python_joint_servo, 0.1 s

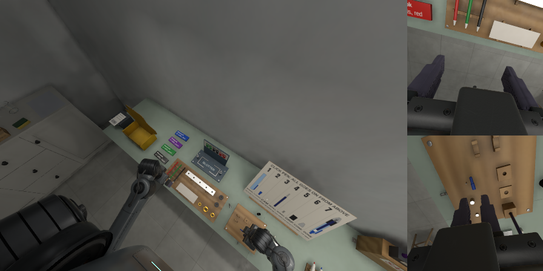R joints -14 21 -16 100 -58 -71 -4, 271 -211 67, 0 0 -100, 99 -15 0, 20. L joints -32 -4 10 132 15 -99 -25, 234 315 211, 0 0 -100, 0 -100 0, 94. Torso joints 693. Base. Camera 216 37 970, 42 28 -86, 55 -84 0
right.servo_j([-0.243, 0.375, -0.279, 1.742, -1.012, -1.243, -0.063])
right.gripper.move(0.020)
left.servo_j([-0.566, -0.061, 0.176, 2.297, 0.263, -1.735, -0.441])
left.gripper.move(0.094)
torso.move(0.693)
base.move(0.000, 0.000, 0.000)

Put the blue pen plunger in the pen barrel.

right.servo_j([-0.229, 0.390, -0.305, 1.737, -1.019, -1.231, -0.096])
left.servo_j([-0.565, -0.062, 0.177, 2.298, 0.263, -1.736, -0.443])
